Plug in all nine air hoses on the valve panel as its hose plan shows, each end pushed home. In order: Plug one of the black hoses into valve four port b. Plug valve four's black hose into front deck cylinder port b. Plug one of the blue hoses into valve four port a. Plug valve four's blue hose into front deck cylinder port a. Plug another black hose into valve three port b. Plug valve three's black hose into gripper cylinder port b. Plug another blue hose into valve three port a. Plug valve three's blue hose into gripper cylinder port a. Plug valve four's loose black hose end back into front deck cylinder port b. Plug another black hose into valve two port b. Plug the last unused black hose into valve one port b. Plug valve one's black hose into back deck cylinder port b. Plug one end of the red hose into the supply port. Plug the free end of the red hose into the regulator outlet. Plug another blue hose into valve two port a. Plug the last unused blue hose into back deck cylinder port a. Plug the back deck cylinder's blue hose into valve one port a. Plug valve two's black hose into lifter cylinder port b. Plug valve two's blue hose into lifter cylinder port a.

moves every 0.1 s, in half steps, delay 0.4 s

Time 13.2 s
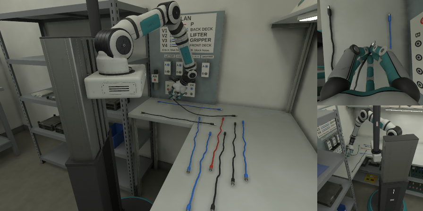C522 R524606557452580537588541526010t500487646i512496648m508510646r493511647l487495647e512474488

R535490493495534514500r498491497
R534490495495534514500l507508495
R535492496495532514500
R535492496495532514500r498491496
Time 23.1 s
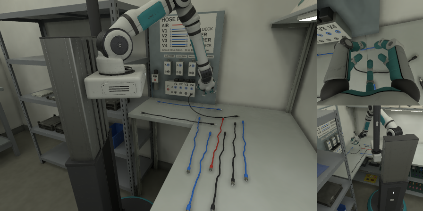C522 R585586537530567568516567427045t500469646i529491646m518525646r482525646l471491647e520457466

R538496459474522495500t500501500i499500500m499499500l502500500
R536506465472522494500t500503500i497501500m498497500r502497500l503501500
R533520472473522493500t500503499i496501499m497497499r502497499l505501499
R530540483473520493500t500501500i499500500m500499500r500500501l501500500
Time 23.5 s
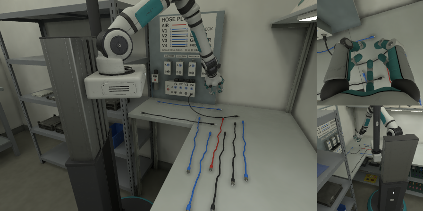C522 R595583525540579547502550413045t500469646i529491646m518525646r482525646l471491647e517452463

R528554489473518490500t500501500i499500500m499499500r501499500l501500500
R524554495477516488500t500502499i497501499m498498499r502498499l503501499
R517546498483512490500t500500501i500500501m500500501r501500500l500500501
R508532499489508492500t500501500i499501500m499499500r501499500l502501500
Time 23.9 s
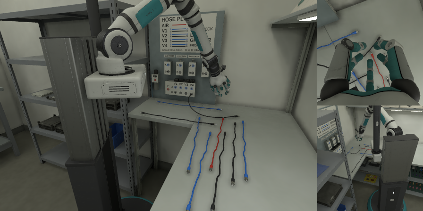C522 R604588518549584523490532406040t500472646i526491646m516522646r483523646l474492646e518457468

R504520498493506492500t500504499i495502498m497495498r503495498l506502498
R501510498t500501500i500501500m500499500r500500501l500500499
R498506499t500499501i502499501m501501501l498499501
R498502499500500500500
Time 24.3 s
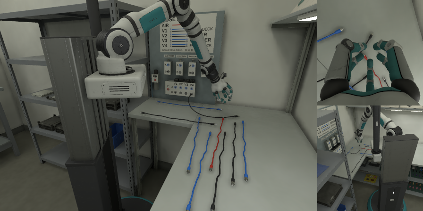C522 R608598517557582506482519404039t500473646i525492646m516522646r484523646l475492647e521468474

Ri502499501
Rl499500500
hold
R498498499t500502500i498501500m499498500r501498500l502501500
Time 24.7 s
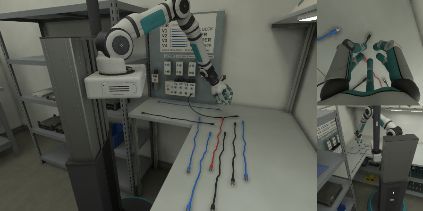C522 R609600517559581504481518403037t500473647i525492646m515521647r484522647l475492647e521470476

R508510499499500502500t500504498i496501498m497497498r503496498l504501498
R520524500498502503500t500507497i491503496m494493496r505492496l509503496
R533540499498502503500t500501500i499500500m499499500r501499500l501500500
R543550502499500504500m501501501
R549560501501500506500r498503502
R552560501501500506500
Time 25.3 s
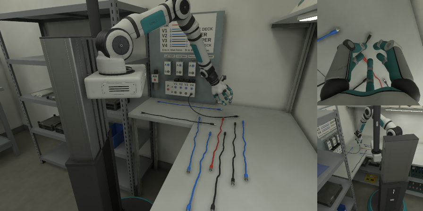C522 R611602518558582503481517403033t500476646i523492646m514520646r486520646l477493646e523474476

R540552500502498504500
R527542500
R514530501
R506522499
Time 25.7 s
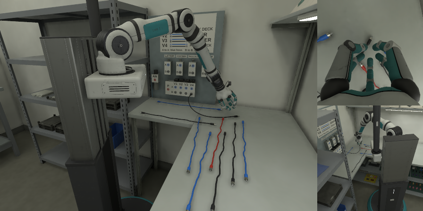C522 R621615518554584502479516403031t500476647i523492646m514519646r486519646l477493646e529491476

R501514498
R500508497t500502500i499501500m500499500r501499500l501500500
R498502499t500502499i498501499m499499499r501498499l502501499
R494504498t500505498i493502497m496495497r504494497l507502497
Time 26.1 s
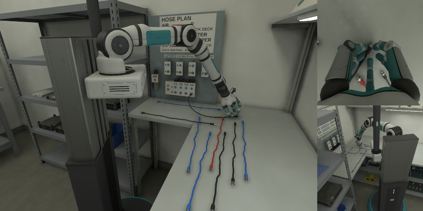C522 R627624519553585503480516403032t500476647i523492646m514519646r486520646l477492646e531502476

R491504498t500502500i498501500m499499500r501498500l502501500
R492502497t500503501i496501501m498497501r502497501l504501501
R492500497t500502501i499500502m497496502r501499502l501500502
R492502497t500504500i497501501m499498501r501498501l502501501
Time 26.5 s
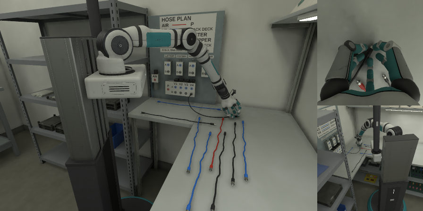C522 R627626519553585503480516403030t500477646i522493646m514519646r486519646l478493646e531504476

Rt500505500i495502500m498496500r502497500l503502500
Rt500501500i498501499m499498499r500499500l500501500
Rt500504498i493502497m495494497r503495498l505503498
Rt500506497i491503495m494492495r504493496l508504496
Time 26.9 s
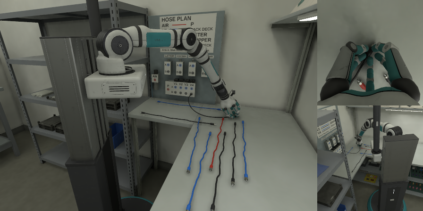C522 R626627519553585503480516403022t500481647i519494647m511516646r489515646l483493646e531503476

Rr504492496
Rt500502499i496501498m497496498r502494497l505503497
Rt500501499
hold
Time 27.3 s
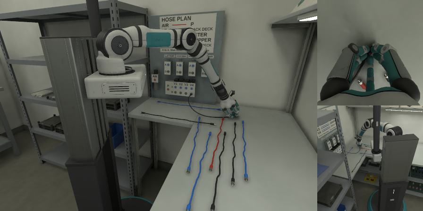C522 R625628519553585503480516403013t500485645i513496645m508511645r492513645l486494645e531504476

Rt500498502i505499503m502503503r498501502l497501502
Rt500497502i504499502m503503502r498501501l498501501
Rt500501500i499501499m499499499r501496498l503503498
Rt500505498i492503496m495494496r504492496l508504496
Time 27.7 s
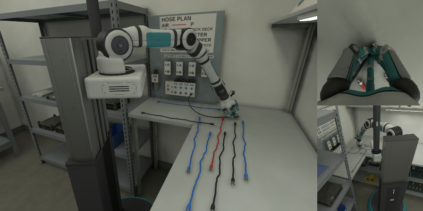C522 R626628519553585503480516403008t500487644i511496644m506508644r493512645l488494645e531504476

Rt500506497r504492496l508504496
Rt500503498i495502498m497496498r502494497l506504497
Rt500502499r502494497
Rt500497502i503499502m502503502r498500501l499501501
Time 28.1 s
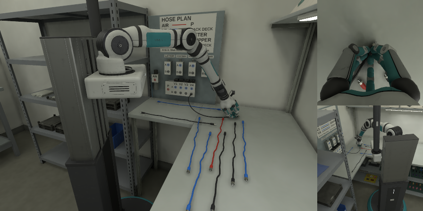C522 R626628519553585503480516403011t500486646i513496645m507510645r493512646l487494646e531504476

Rt500501500i499501499m499499499r501496498l503503498
Rt500503499i496502498m497496498r503494497l506504497
Rt500505498i493503497m496494497r504492496l508504496
R497496498i495502497m497496497r503493496l506504496
R497492498t500499501i503499502m502502502r499499501l498501501
R496488499t500501500i500501500m500500501r500497499l502502499
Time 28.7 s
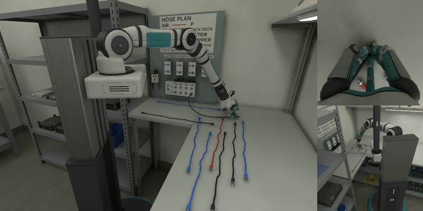C522 R626628519553585503480516403008t500487646i511496645m506509645r493512646l488494646e531504476

R494484498t500504498i495502497m497496497r503493496l507504496
R491472498t500500501i500500501m501501501r500498500l501502500
R490460497t500499501m501502501r499498500l501503500
R485450496i501500501r499497500
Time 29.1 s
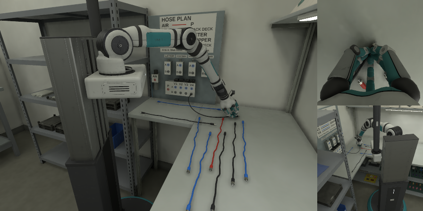C522 R625627519553585503480516403009t500487646i512496646m507509646r493513647l487494647e530502476

R482442497
R485448496r500496499l502503499
R488460496r500495499l502504499
R492476497l502504498
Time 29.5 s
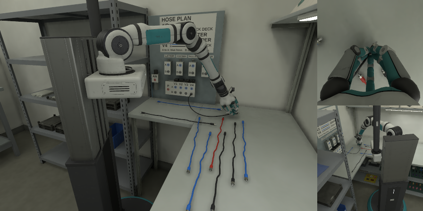C522 R624619519553585503480516403011t500487647i513496647m507510647r492513647l487495648e529494476

R496488499r500495498l503504498
R497494498r500495498
Rl503505498
Rr500494497l503505497
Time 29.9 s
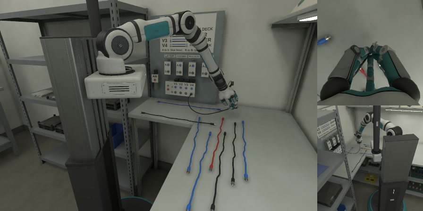C522 R621610519553585503480516403010t500487647i513496647m507510647r492512648l487495648e528485475

hold
R494496498502500501500l504506497
R481488506504496501500r500494497
R468478513507490500500i499500500r500493497
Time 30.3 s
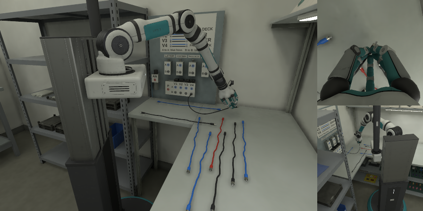C522 R621610519553585503480516403010t500487647i513496647m507510647r492512648l487495648e528485475

R450466523513484502500l504506497
R437458531516480505500
R428452534519478504500l504507497
R428452534521478506500r500492497
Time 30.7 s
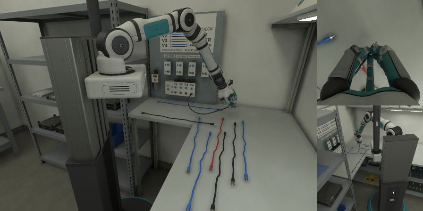C522 R619609520553585506482518403010t500487647i513496647m507510647r492512647l487495647e527483475

R446466522516484505500l505507497
R466482512510490503500
R475492507505494504500
R478490506505494504500i499501499r501491496l505507496
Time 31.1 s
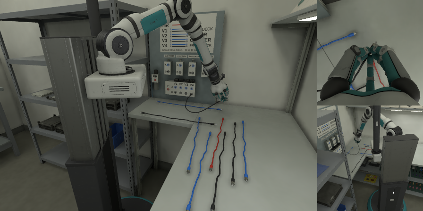C522 R604598529547584527498532405010t500487647i512496647m507510647r492512647l487495647e521467473

R479490504505494504500
R480488503505494504500l505508496
R479488504505494504500l505508496
R481488506505496504500r500491496
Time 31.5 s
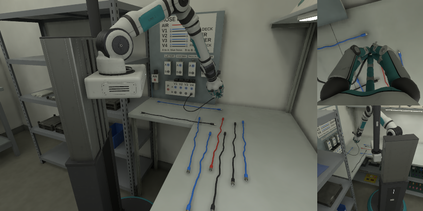C522 R598595532543583535503537407010t500487647i512496647m507510647r492512647l487495647e519463472

R481488506506496502500r500490496
R464476515511490506500
R440462527518482509500
R428454534522478511500i499501500l506509495
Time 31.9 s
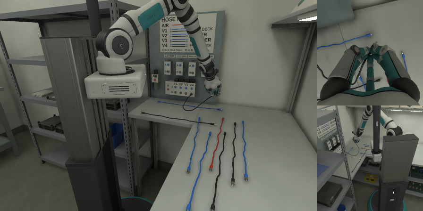C522 R594593533540583539506540409010t500487647i512496646m507510647r493512647l487495647e518460471

R427452535522476514500r500490495
R429454535521474516500
R429454535520474517500
R429454535518474519500r500489496
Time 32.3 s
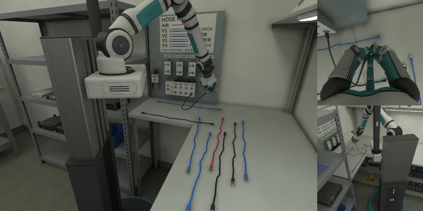C522 R583585539530580553513551415010t500487647i512496646m507510647r493511647l487495647e514454469

R431454536517474518500
R434456535517472518500r500489495
R434458538515472516500r500489495
R436460539512472517500l506510495
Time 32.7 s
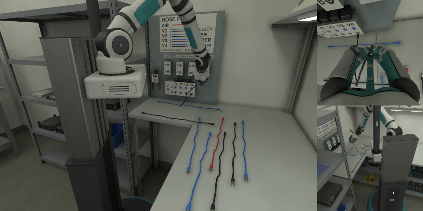C522 R567575548509573568521565427010t500487647i512496647m508511647r493511647l488495647e511449467

R437462541511470516500
R439468545510468513500
R442474554510468510500
R456492559508472506500
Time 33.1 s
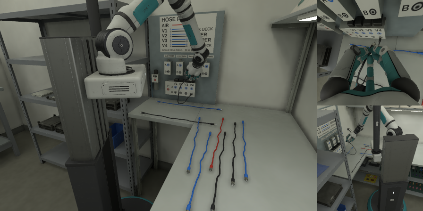C522 R552566557485565574526575439010t500487647i512496647m508511647r493511647l488495647e509448468

R471512563508478499500i500500499
R484518555508486496500r499489495
R493514540505492496500
R497506525504496498500l506511495
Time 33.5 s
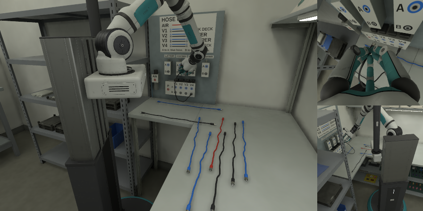C522 R539561568464559572533581451010t500487647i512496647m508511647r493511647l488495647e508452474

R499500514
R501498506r499488495
R502498501i499500501
R500498500
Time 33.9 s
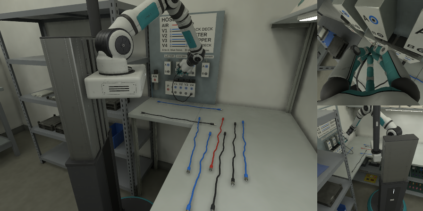C522 R537565578459557571539581457010t500487647i512496646m508511647r493511647l488495647e510458479

hold
hold
R499498502497506500500
R500498507494512501500
